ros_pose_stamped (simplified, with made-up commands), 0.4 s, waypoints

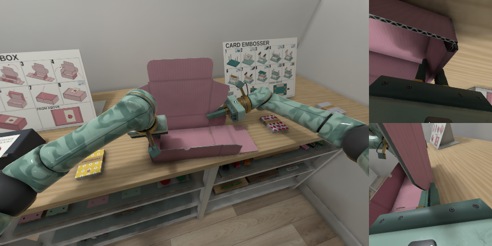R 607 -237 66, 14 95 -29, 99 -16 -3, 2. L 581 -11 41, 44 -11 -89, 14 99 -5, 19. Base. Head -16 42. Camera 222 -24 409, 72 -20 -67, -28 -96 0
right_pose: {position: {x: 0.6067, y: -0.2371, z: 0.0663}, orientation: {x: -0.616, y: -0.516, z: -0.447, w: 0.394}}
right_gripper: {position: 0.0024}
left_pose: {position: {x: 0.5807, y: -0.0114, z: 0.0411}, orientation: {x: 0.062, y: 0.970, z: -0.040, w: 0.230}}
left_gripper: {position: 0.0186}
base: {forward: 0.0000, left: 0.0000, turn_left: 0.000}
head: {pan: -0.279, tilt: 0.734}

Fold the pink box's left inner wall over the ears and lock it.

right_pose: {position: {x: 0.6093, y: -0.2369, z: 0.0648}, orientation: {x: -0.616, y: -0.515, z: -0.447, w: 0.395}}
right_gripper: {position: 0.0000}
left_pose: {position: {x: 0.5833, y: -0.0112, z: 0.0387}, orientation: {x: 0.062, y: 0.971, z: -0.041, w: 0.226}}
left_gripper: {position: 0.0093}
base: {forward: 0.0001, left: 0.0001, turn_left: 0.000}
head: {pan: -0.277, tilt: 0.734}
